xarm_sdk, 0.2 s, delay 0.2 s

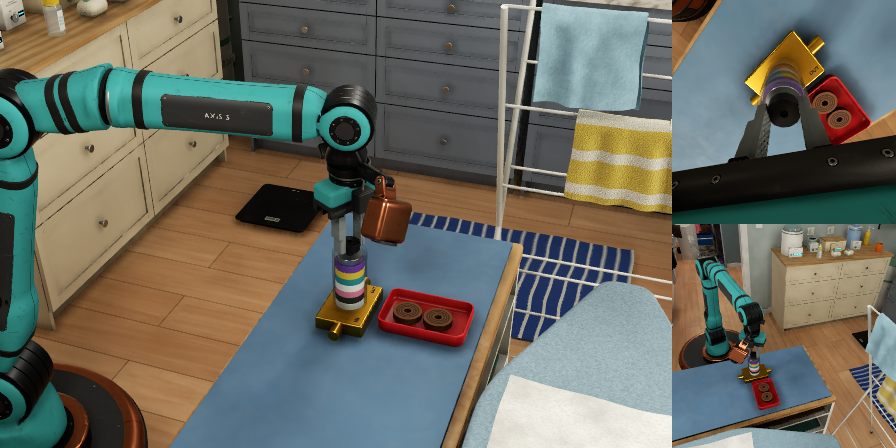R 740 -67 163, 0 0 -100, 76 65 0, 31. Camera 759 -1250 937, -3 85 -53, 100 3 -1
arm.set_servo_cartesian([740.0, -67.3, 162.6, 179.8, 0.0, 130.8])
arm.set_gripper_position(237)

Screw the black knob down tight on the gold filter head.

arm.set_servo_cartesian([740.4, -67.6, 162.2, 179.8, 0.0, 73.4])
arm.set_gripper_position(160)
